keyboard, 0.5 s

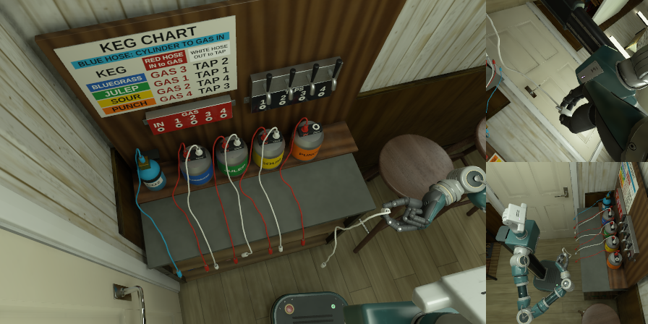R 385 857 257, -99 0 13, -12 27 -96, 10, tips 15 35 124, 24 60 126, 6 61 124, -10 43 56, -22 42 51. Base. Camera 2057, 0 91 42, 100 0 0

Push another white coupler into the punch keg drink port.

> a20 f81 w63 k4 e5 j4 x10
